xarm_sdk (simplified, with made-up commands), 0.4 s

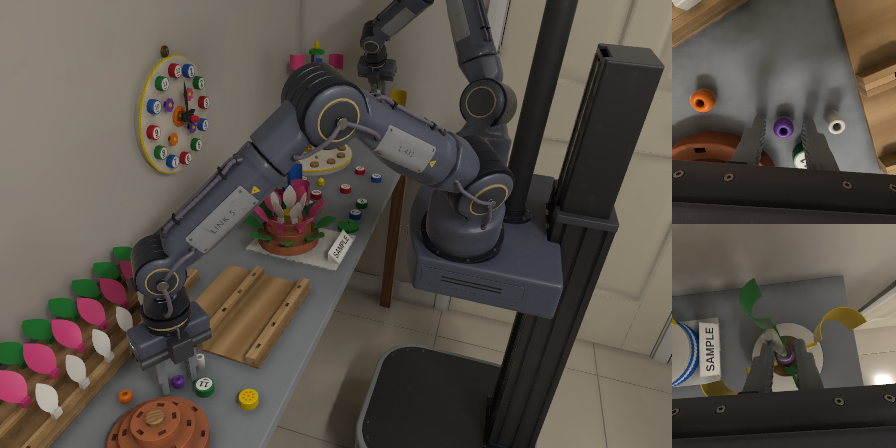R 407 -575 156, -2 -55 -84, -100 3 0, 20. L 445 568 15, 0 0 -100, -53 -85 0, 36. Base. Camera 52 1056 680, 24 -81 -53, -95 -31 4
right.set_servo_cartesian([406.6, -574.9, 156.1, -179.9, -33.3, -92.0])
right.set_gripper_position(151)
left.set_servo_cartesian([444.8, 567.8, 14.9, -180.0, -0.1, -32.2])
left.set_gripper_position(277)
base.move(0.0, 0.0, 0.0)

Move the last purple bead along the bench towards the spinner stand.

right.set_servo_cartesian([406.6, -574.8, 156.1, -179.9, -33.3, -92.0])
left.set_servo_cartesian([445.1, 567.6, 14.7, -180.0, -0.1, -32.2])
left.set_gripper_position(0)
base.move(-0.1, 0.1, 0.0)
